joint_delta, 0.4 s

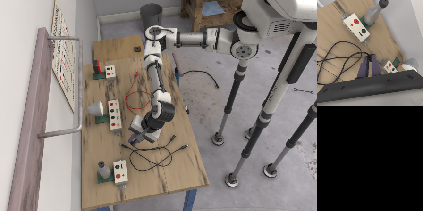R joints 25 88 -96 114 52 -90 27, 745 224 94, 56 -7 -83, 74 -42 53, 10. Torso joints 623. Camera 717 757 992, -9 -61 -79, -98 18 -2

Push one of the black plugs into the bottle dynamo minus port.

R465429539475384488770490
